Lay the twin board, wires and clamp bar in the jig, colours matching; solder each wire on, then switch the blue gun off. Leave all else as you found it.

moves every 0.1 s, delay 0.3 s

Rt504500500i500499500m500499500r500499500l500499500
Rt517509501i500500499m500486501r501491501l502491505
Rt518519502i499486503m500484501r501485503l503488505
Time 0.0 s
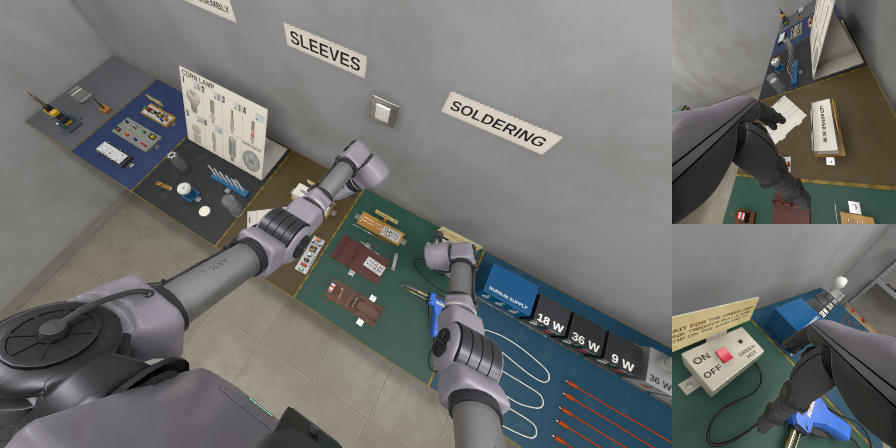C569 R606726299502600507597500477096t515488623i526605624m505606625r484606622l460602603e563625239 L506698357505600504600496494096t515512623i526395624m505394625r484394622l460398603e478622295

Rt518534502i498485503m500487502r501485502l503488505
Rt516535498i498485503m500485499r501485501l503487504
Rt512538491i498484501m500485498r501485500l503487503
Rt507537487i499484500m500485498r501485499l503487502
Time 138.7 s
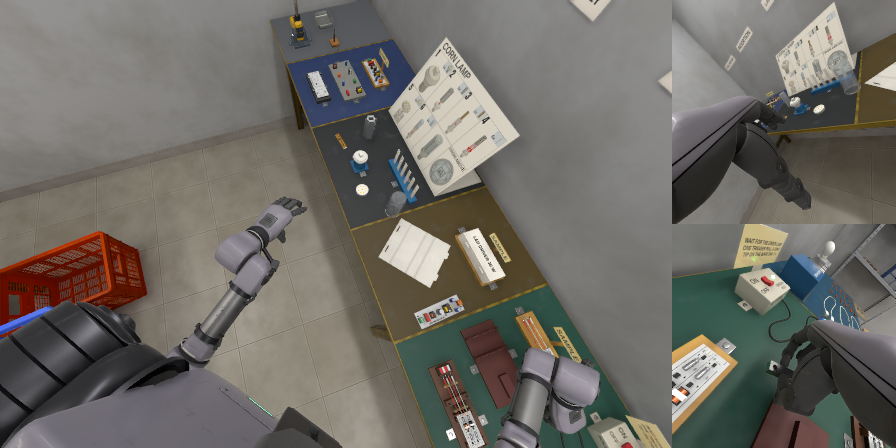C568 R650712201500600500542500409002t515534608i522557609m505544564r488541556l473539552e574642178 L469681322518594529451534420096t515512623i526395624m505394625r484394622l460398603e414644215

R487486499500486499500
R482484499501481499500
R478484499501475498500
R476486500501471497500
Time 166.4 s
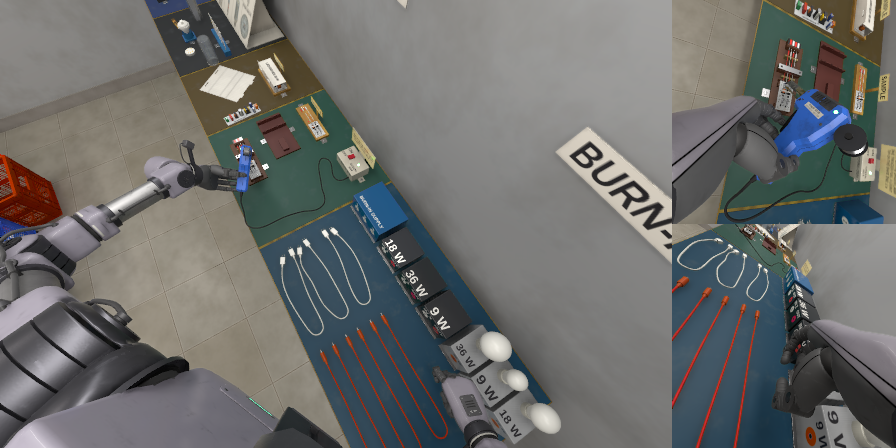C569 R567701209500600505486495599010t515529609i522564610m505544574r489540566l473538559e542624114 L419684360590542510541423450044t520470623i526396623m505425627r487430622l467428610e366611269

hold
hold
hold
Li500503501
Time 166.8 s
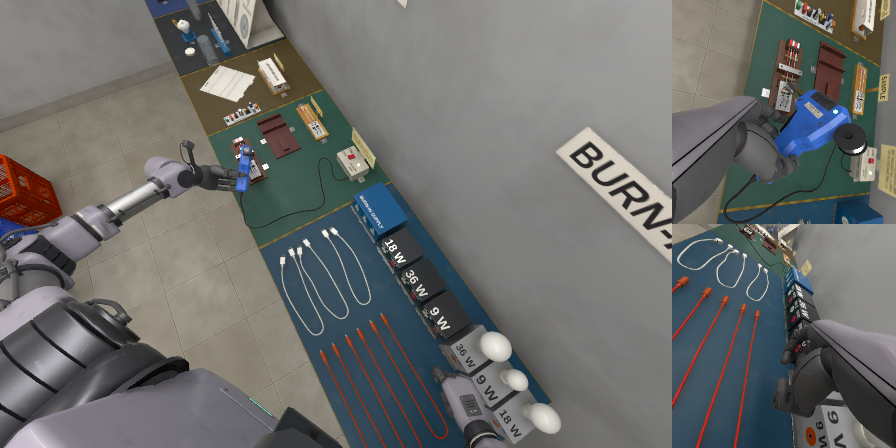C569 R567701209500600505486495599010t515529609i522564610m505544574r489540566l473538559e542624114 L419684360590542510541423450045t519470623i526394624m505425627r487429622l467428610e366611269

Li499514503
Li498515504
Li498516503
Li498516502
Lt499474490i499514502m500523491
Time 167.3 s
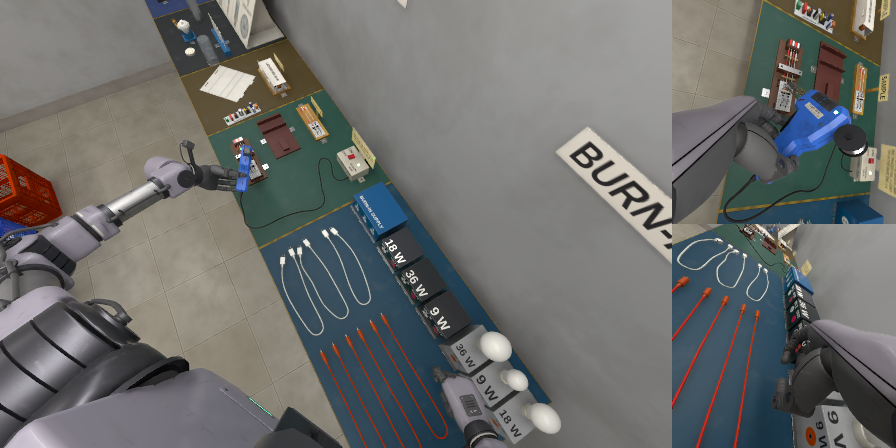C569 R567701209500600505486495599010t515529609i522564610m505544574r489540566l473538559e542624114 L419684360590542510541423450042t519471623i525401626m505426627r487429622l467428610e366611269

Li499510502
Li499508501
hold
Lt501472489
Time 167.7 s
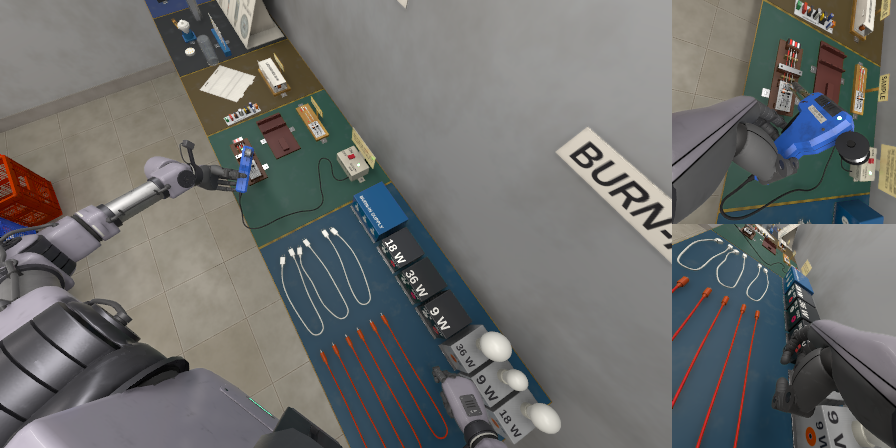C569 R567701209500600505486495599010t515529609i522564610m505544574r489540566l473538559e542624114 L419684360590542510541423450041t517472624i525406627m505427627r487430622l467428610e366611269

hold
hold
hold
hold
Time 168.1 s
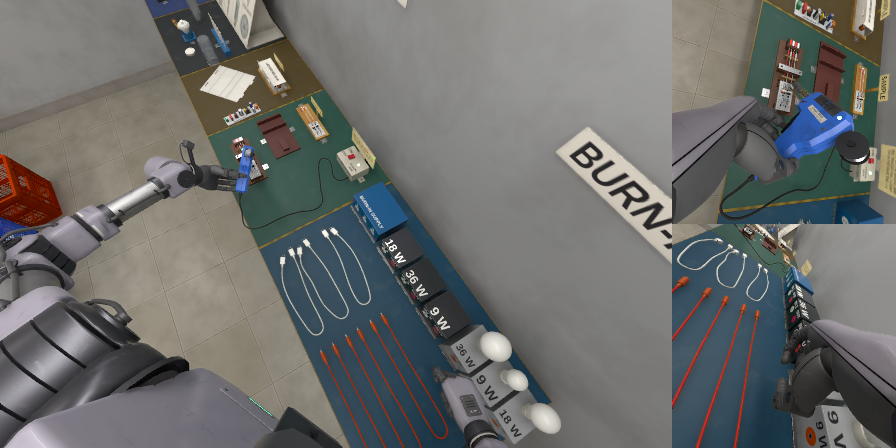C569 R567701209500600505486495599010t515529609i522564610m505544574r489540566l473538559e542624114 L419684360590542510541423450041t518472624i525405627m505427627r487430622l467428610e366611269

hold
L501493500
L503488499501500500500
L511493497502501504500
L521504494503501508500
L532511490505502513500
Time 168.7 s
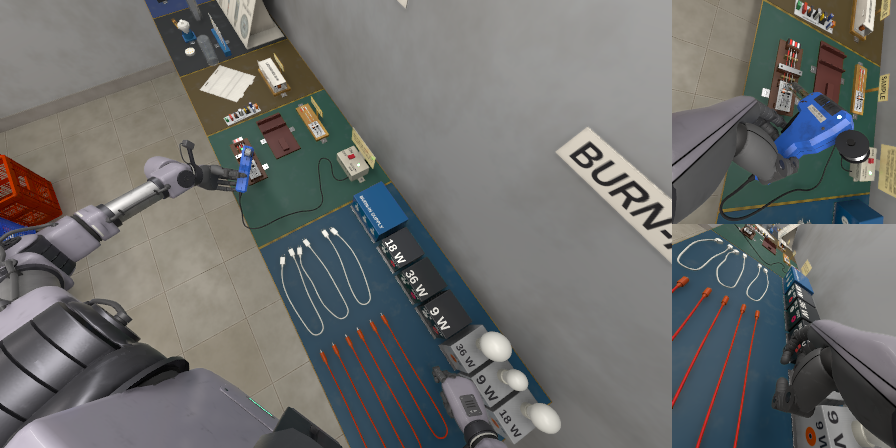C569 R567701209500600505486495599010t515529609i522564610m505544574r489540566l473538559e542624114 L420684360590541510541423450041t518472624i525405627m505427627r487430622l467428610e365610269

L536512490508503517500
L537512491510505522500
L538513490510506525500
L540513490510508528500
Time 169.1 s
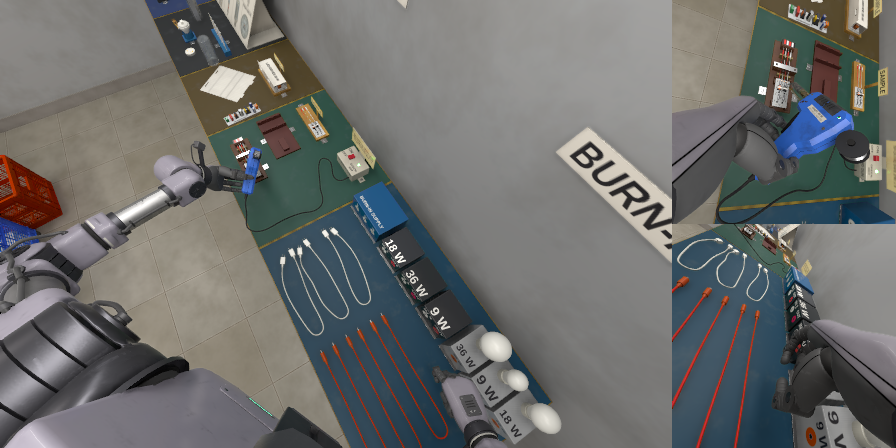C569 R567701209500600505486495599010t515529609i522564610m505544574r489540566l473538559e542624114 L427684357586551510548430447041t518472624i525405627m505427627r487430622l467428610e368617265

L540513490509509529500
L539515490507509529500
L539518490506510529500
L537524490505511529500
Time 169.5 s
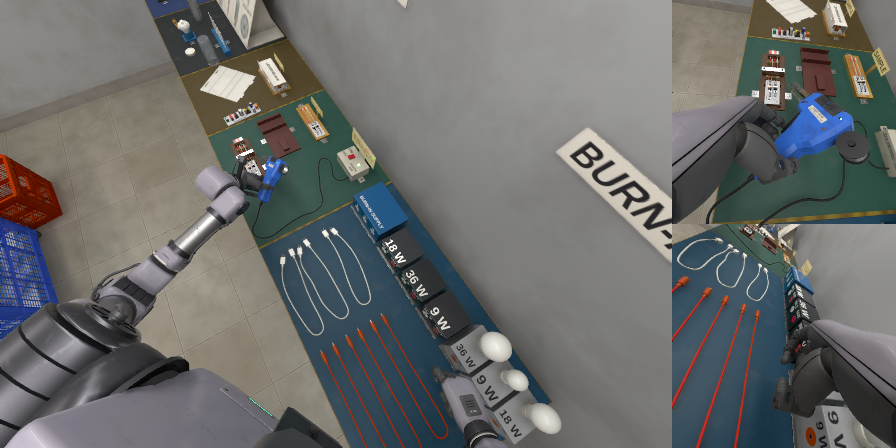C569 R567701209500600505486495599010t515529609i522564610m505544574r489540566l473538559e542624114 L441691353564576512562457434041t518472624i525405627m505427627r487430622l467428610e392642255

L535529491504511528500
L530532492503510524500
L524532494502508518500
L515528496501505512500
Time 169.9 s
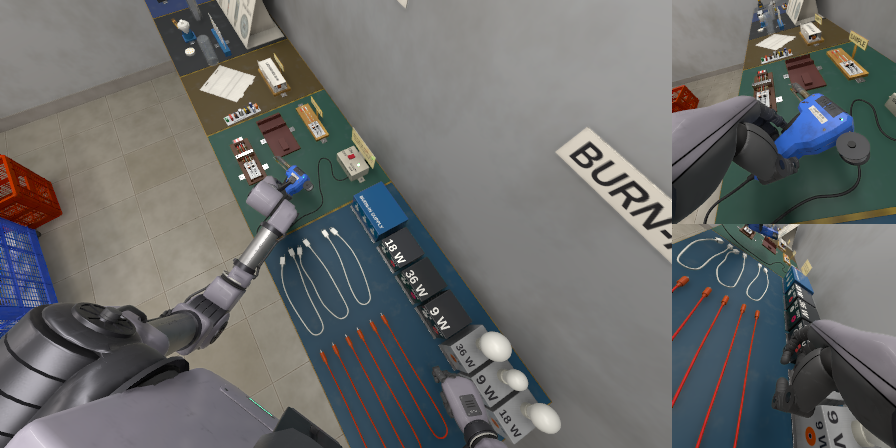C569 R567701209500600505486495599010t515529609i522564610m505544574r489540566l473538559e542624114 L455699350530595512563490423041t518473624i525405627m505427627r487430622l467428610e427655248

L508523497501503506500
L503518499501501502500
L500515500
L500508501
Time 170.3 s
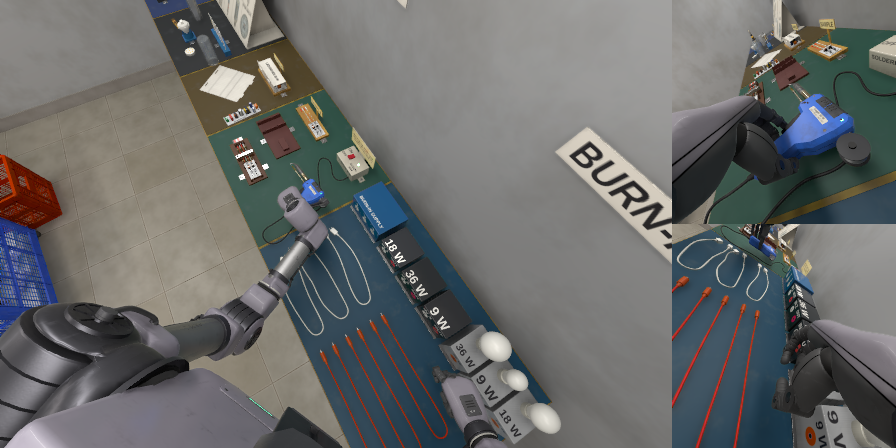C569 R567701209500600505486495599010t515529609i522564610m505544574r489540566l473538559e542624114 L465712347504599512554508416041t518473624i525406627m505427627r487430622l467428610e443655246

hold
L500500500
hold
L500501500t500478493i499506501m500515495r500503499
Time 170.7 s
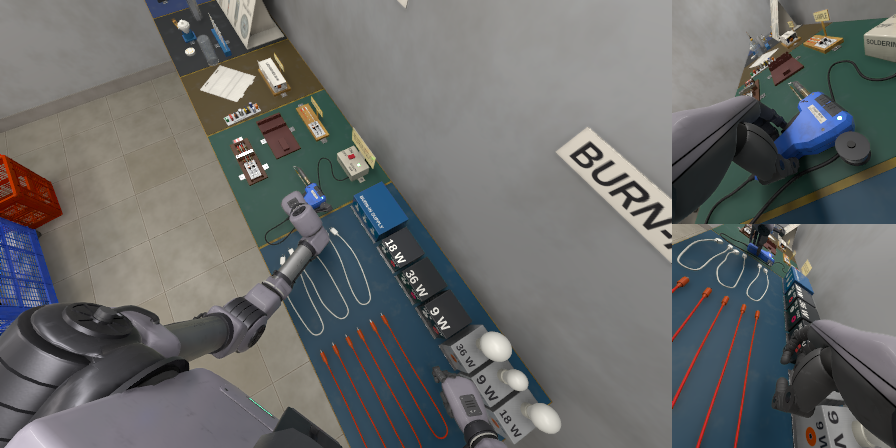C569 R567701209500600505486495599010t515529609i522564610m505544574r489540566l473538559e542624114 L465718347502599513553510416041t517473624i525406627m505427627r487430622l467428610e444654247

Lt500492498i500502500m500506498r500501500
Lt500501500i500499500m500499500r500499500
Ll500499500
Lt500501500r500499500l500498500
Li500500501m500500499r500499500
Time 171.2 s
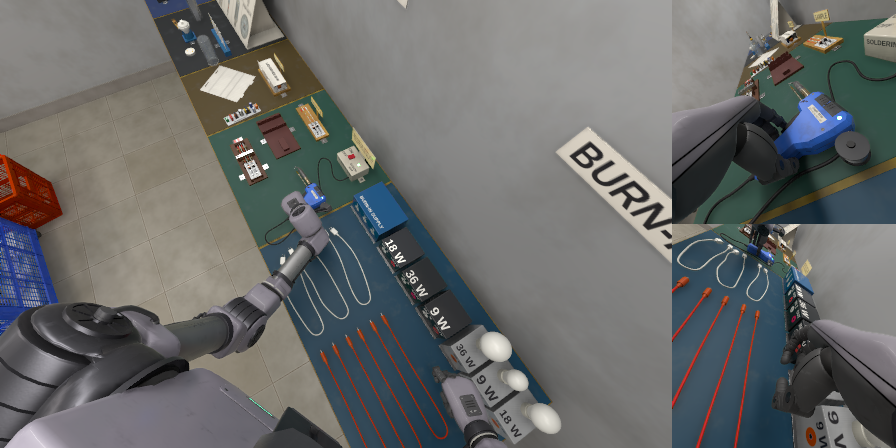C569 R567701209500600505486495599010t515529609i522564610m505544574r489540566l473538559e542624114 L465718347503599513553510416042t517473624i525405627m505427627r487430622l467428610e444654247

Lt500503500i500498500m500498500r500497500l499496500
Lt499510500i500496499m500492499r499492500l498492500
Lt498517500i501493498m500487498r499488500l497487500
Lt498516500r499487499
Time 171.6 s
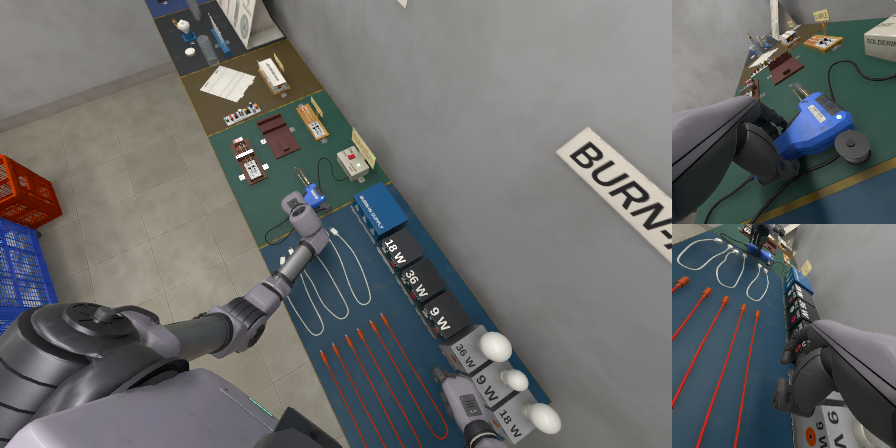C569 R567701209500600505486495599010t515529609i522564610m505544574r489540566l473538559e542624114 L465718347503599513553510416046t518475624i525403627m505425627r487428622l466427610e444654247

Lm500495500
Lm500499500
Lr500499500
Li500499500
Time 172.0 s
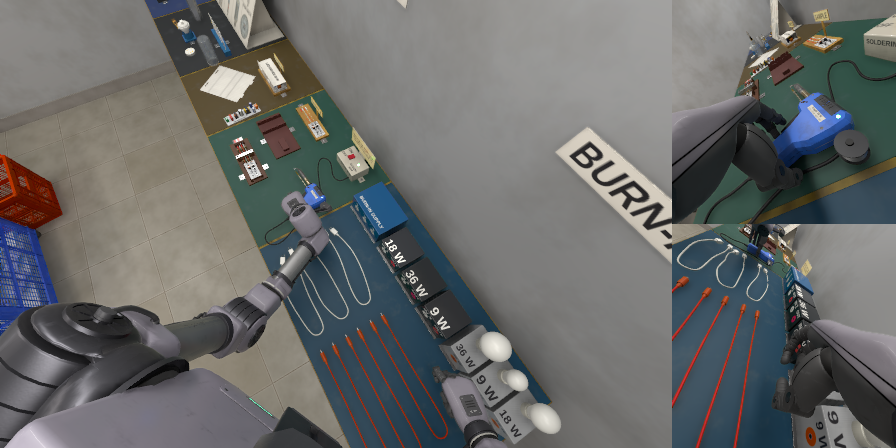C569 R567701209500600505486495599010t515529609i522564610m505544574r489540566l473538559e542624114 L465718347503599513553510416070t516490624i526396625m505413625r486416622l464414610e444654247

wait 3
Li500499500
Li500501500
hold
Li500502500
Li500502500
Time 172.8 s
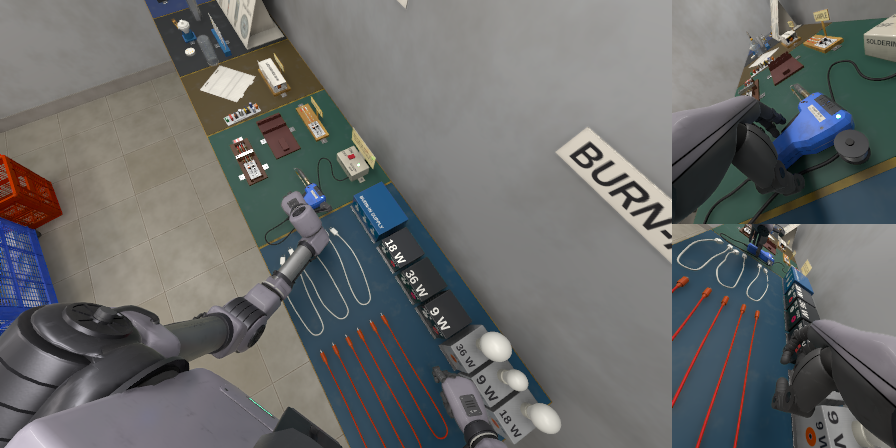C569 R567701209500600505486495599010t515529609i522564610m505544574r489540566l473538559e542624114 L465718347502599513553510416075t515494624i526396625m505412625r486412622l464413610e444654247

Li500502500
Li500502500
Li500502500
Li500503500
Li500503500
Li500503500
L500500500499500500500
L500500502496498501500
L500500504493495501500
L500500505492493501500
